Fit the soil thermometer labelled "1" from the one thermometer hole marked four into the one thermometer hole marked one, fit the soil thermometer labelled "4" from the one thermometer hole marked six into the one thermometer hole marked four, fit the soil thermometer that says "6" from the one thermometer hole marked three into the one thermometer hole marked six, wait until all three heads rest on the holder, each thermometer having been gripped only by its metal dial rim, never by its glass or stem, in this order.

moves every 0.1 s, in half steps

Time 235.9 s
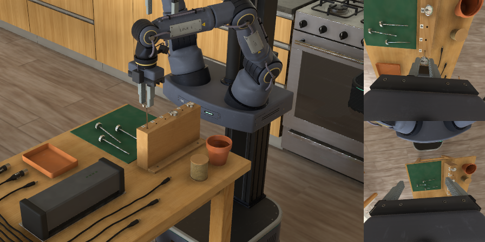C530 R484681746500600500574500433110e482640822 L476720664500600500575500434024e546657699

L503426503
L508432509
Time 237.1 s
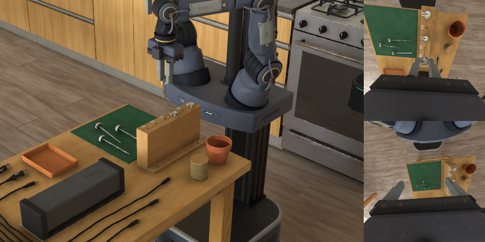C530 R484681746500600500574500433110e482640822 L490709680500600500575500434024e563647709

L501498501
L501500501
L503506500
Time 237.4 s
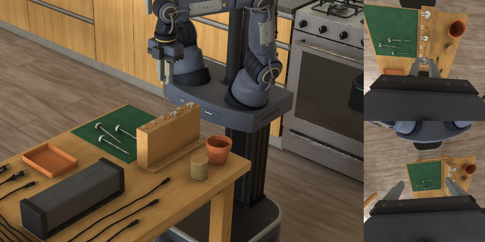C530 R484681746500600500574500433110e482640822 L490710680500600500575500434024e563647709

L501512499
L501516499
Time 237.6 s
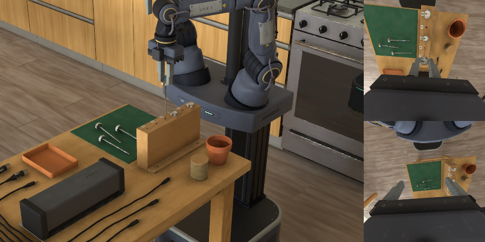C530 R484681746500600500574500433110e482640822 L490711680500600500575500434024e563647708

L501524501
L501540501
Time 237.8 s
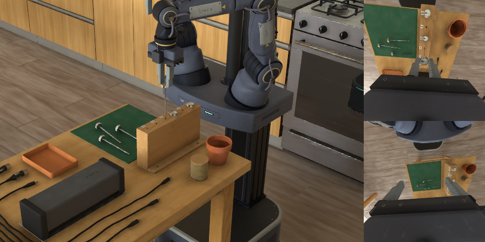C530 R484681746500600500574500433110e482640822 L490713679500600500575500434024e563647708

L501556501
L501566501
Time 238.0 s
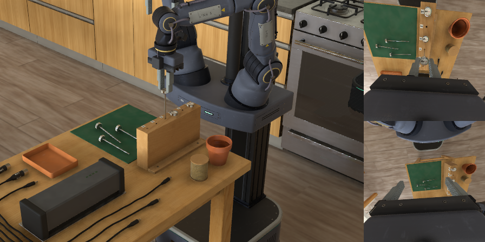C530 R484681746500600500574500433110e482640822 L490717679500600500575500434024e562648707

L503570503
L503570503
